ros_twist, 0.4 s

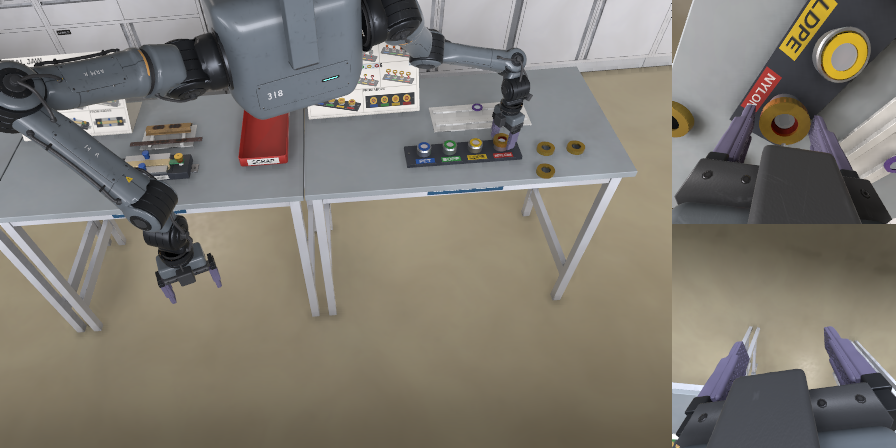R 322 -381 284, 0 0 -100, 0 -100 0, 94. L -13 691 51, 0 -1 -100, -99 -12 0, 67. Base. Camera 1060 -261 1265, -61 19 -77, 37 93 -6

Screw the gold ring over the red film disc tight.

right_twist: {linear: {x: 0.000, y: 0.000, z: 0.000}, angular: {x: 0.00, y: 0.00, z: 0.00}}
right_gripper: {position: 0.094}
left_twist: {linear: {x: -0.001, y: 0.000, z: 0.001}, angular: {x: 0.00, y: 0.00, z: 1.22}}
left_gripper: {position: 0.067}
cmd_vel: {linear: {x: 0.000, y: 0.000}, angular: {z: 0.000}}
